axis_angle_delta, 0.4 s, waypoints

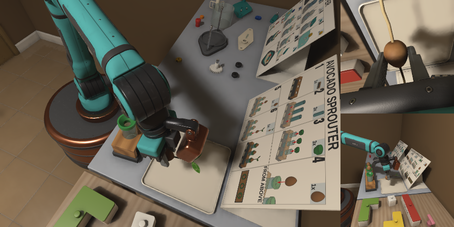R 678 -397 979, 22 0 -98, 3 100 0, 34. Camera 763 -615 1474, -20 56 -80, 94 35 1

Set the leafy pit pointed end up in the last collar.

position: -4.6 1.8 6.6; rotation: -0.01 -1.00 0.07 37.5; gripper: 0.0
